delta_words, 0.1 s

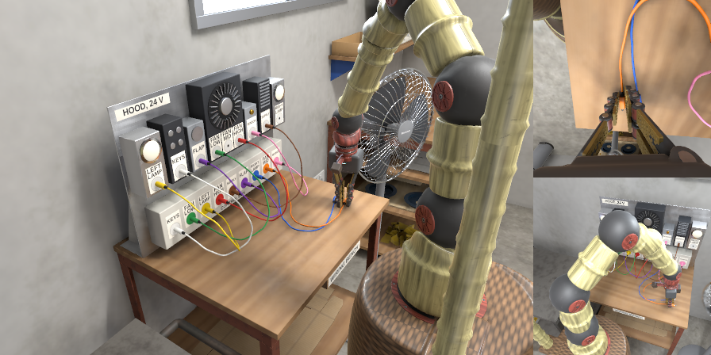R 215 658 1077, 4 99 10, -90 -1 44, 11. Camera 679, -2 47 88, 100 4 0

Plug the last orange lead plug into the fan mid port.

R right 3 up 27 ccw 1 close 11
